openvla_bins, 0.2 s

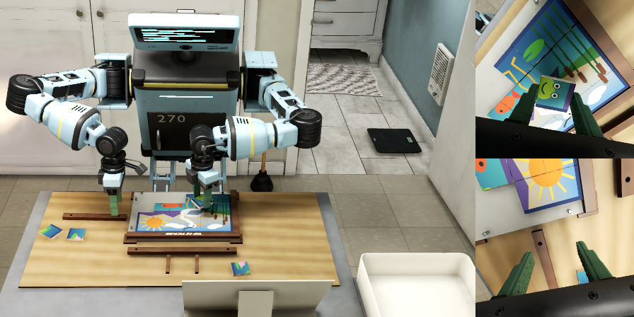R -360 137 1793, -4 88 47, 3 47 -88, 63. L -109 123 1837, -4 84 54, 58 46 -68, 47. Base. Camera 1173, 4 -84 -54

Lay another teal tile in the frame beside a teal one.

93 139 112 134 130 129 146 96 126 133 127 150 143 99 128 128 128
